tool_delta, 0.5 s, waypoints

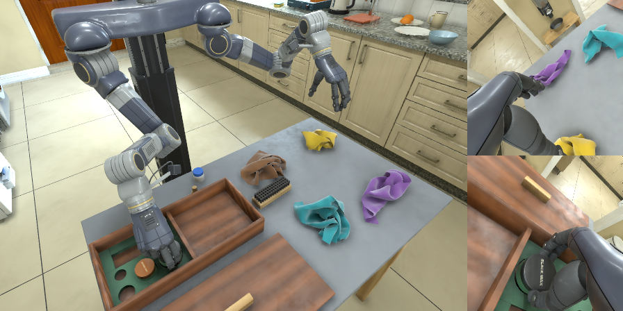R -182 601 344, 0 100 0, 53 0 -85, 51, tips 15 13 124, 24 79 126, 6 78 125, -10 43 56, -22 42 51. L 286 425 772, 0 100 0, -53 0 85, 96, tips 15 12 123, 21 -106 124, 4 -106 125, -13 -107 122, -28 -104 102. Base. Camera 654, -2 65 76, 100 3 0

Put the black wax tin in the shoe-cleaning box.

R500500511500500500485t501518498i499490499m500492498r500500500l500500500 L500500500500500500500 B500500500
